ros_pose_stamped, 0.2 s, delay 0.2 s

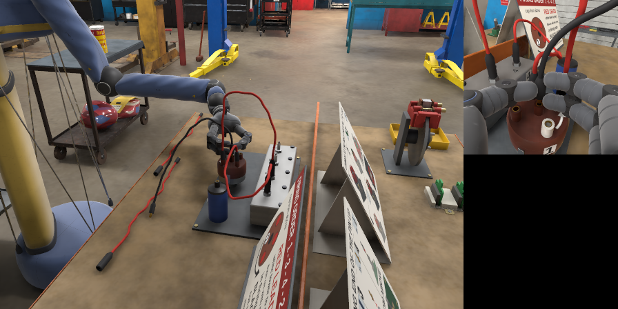R 588 -849 144, -22 -95 -22, -98 22 1, 6, tips 0 -15 159, 15 13 160, -15 14 162. Base. Camera 172 -1796 686, 35 80 -48, 91 -41 -1
pose: {position: {x: 0.5884, y: -0.8488, z: 0.1438}, orientation: {x: 0.490, y: -0.608, z: 0.388, w: 0.490}}
gripper: {position: 0.0060}
thumb: {thumb_x: 0.0000, thumb_y: -0.0153, thumb_z: 0.1594}
index: {index_x: 0.0152, index_y: 0.0128, index_z: 0.1605}
middle: {middle_x: -0.0152, middle_y: 0.0136, middle_z: 0.1618}
base: {forward: 0.0000, left: 0.0000, turn_left: 0.000}

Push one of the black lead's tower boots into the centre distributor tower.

pose: {position: {x: 0.5876, y: -0.8500, z: 0.1447}, orientation: {x: 0.490, y: -0.608, z: 0.388, w: 0.490}}
gripper: {position: 0.0000}
thumb: {thumb_x: 0.0000, thumb_y: 0.0025, thumb_z: 0.1473}
index: {index_x: 0.0152, index_y: 0.0002, index_z: 0.1528}
middle: {middle_x: -0.0152, middle_y: -0.0036, middle_z: 0.1522}
